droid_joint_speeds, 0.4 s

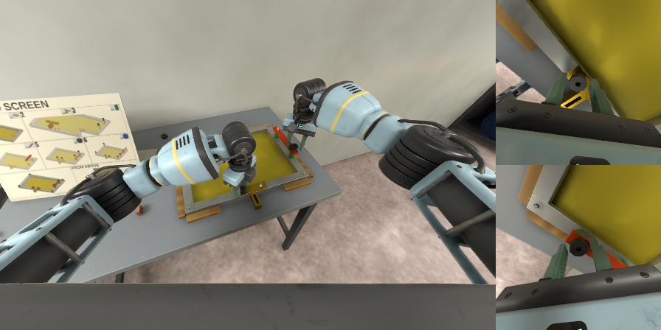R joints 103 16 -81 48 -100 90 -128, 652 -182 89, 0 0 -100, 36 93 0, 39. L joints 86 13 -71 90 -115 101 129, 479 23 50, 0 0 -100, 85 -52 0, 39. Torso joints 454. Base. Head 0 48. Camera 164 0 518, 67 0 -74, 0 -100 0

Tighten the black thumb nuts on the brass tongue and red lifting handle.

[0.01, 0.00, -0.03, 0.00, 0.03, -0.02, -0.87, 0.65, -0.08, -0.02, 0.10, 0.00, -0.09, 0.08, 0.84, 0.65, 0.000, 0.000, 0.000, 0.000, 0.00, 0.00]
